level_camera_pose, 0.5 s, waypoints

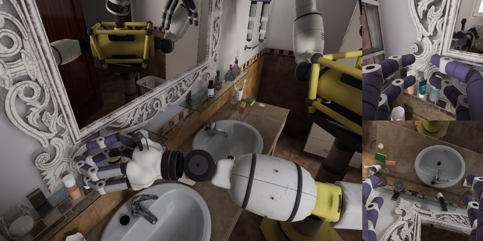R 394 230 1202, 0 100 0, -29 0 -96, 202, tips 29 -117 235, 29 116 235, -29 116 235, -29 -116 235. L -295 439 471, -98 6 19, 19 -6 98, 34, tips 30 30 234, 29 -30 235, -29 -30 235, -29 30 234. Camera 583, -2 54 84, 100 4 0
R599558550500600500471500404202t500500500i500500500m500500500r500500500 L426610368402506519519494598034t500500500i500500500m500500500r500500500

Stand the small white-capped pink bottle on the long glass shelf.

R599557551500600500471500404202 L415612360402506517517494598035t500501501
